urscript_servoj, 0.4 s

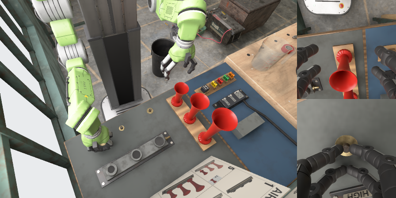R joints 1 -13 23 94 134 127 52, 423 -206 18, 4 -1 -100, 14 99 0, 7, tips 18 -11 146, 18 12 146, -18 6 144, -18 -6 144. L joints -6 -60 67 110 108 161 24, 279 177 163, 0 0 -100, 0 100 0, 85, tips 18 50 147, 18 -50 147, -18 -50 147, -18 50 147. Torso joints 830. Base. Camera 658 -114 715, -46 20 -86, 36 93 3
servoj([0.0218, -0.2316, 0.4099, 1.6397, 2.3474, 2.2192, 0.9010]) # right
rq_move(241) # right
set_thumb([0.018, -0.011, 0.146]) # right
set_index([0.018, 0.012, 0.146]) # right
set_middle([-0.018, 0.006, 0.144]) # right
set_ring([-0.018, -0.006, 0.144]) # right
servoj([-0.1055, -1.0438, 1.1662, 1.9281, 1.8906, 2.8118, 0.4213]) # left
rq_move(84) # left
set_thumb([0.018, 0.050, 0.147]) # left
set_index([0.018, -0.050, 0.147]) # left
set_middle([-0.018, -0.050, 0.147]) # left
set_ring([-0.018, 0.050, 0.147]) # left
set_torso([0.830])
set_base([0.000, 0.000, 0.0000])

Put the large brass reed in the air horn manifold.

servoj([-0.0322, -0.2194, 0.4815, 1.6319, 2.2601, 2.3575, 0.8482]) # right
rq_move(255) # right
set_thumb([0.018, -0.005, 0.144]) # right
set_index([0.018, 0.004, 0.143]) # right
set_middle([-0.018, 0.004, 0.143]) # right
set_ring([-0.018, -0.004, 0.143]) # right
servoj([-0.1047, -1.0433, 1.1667, 1.9270, 1.8909, 2.8117, 0.4205]) # left
set_index([0.018, -0.050, 0.146]) # left
set_middle([-0.018, -0.050, 0.146]) # left
set_ring([-0.018, 0.050, 0.146]) # left
set_base([0.000, 0.000, -0.0001])
